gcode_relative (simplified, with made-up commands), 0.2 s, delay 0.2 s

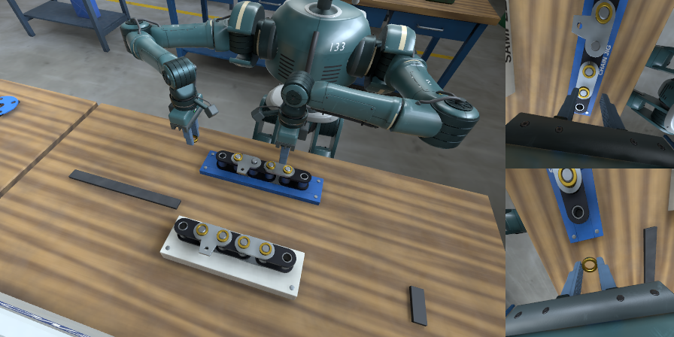R 358 -279 116, 0 1 -100, 100 0 0, 27. L 346 -4 128, 1 0 -100, -100 -2 -1, 39. Base. Camera 842 30 673, -60 -15 -78, -29 96 4

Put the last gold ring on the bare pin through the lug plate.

T1 G91 G1 X-0.1 Y43.9 Z0.2 A0.0 B0.0 C0.0 S17.1
T2 G91 G1 X-15.6 Y52.1 Z8.6 A0.2 B0.3 C0.0 S75.6
